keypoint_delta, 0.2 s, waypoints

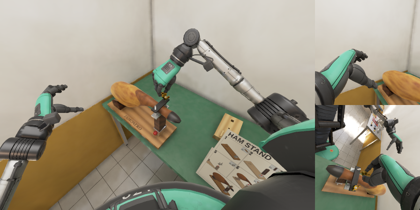R 22 349 383, -9 98 17, -80 3 -60, 5, tips 16 32 125, 16 60 125, 7 45 63, -11 42 56, -22 42 52. L -337 337 336, 21 57 80, 59 58 -57, 93, tips 15 7 124, 21 -100 125, 4 -101 126, -12 -101 122, -27 -99 105. Base. Head -16 48. Camera 725, 0 74 67, 100 0 0

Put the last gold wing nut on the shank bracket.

R471536490491500496500500501t500509498i501491498m500500501r500500500l500500499 L500499500503504497498499503t500500500i500500500m500500500r500500500l499499499 B500500501 E501496
